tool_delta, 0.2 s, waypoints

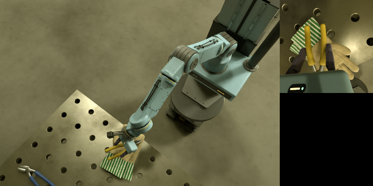R -80 1154 289, -56 77 -31, -49 -1 87, 53. Base. Camera 2080, 2 90 43, 100 -2 0

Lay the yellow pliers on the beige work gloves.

R500500499501501500492
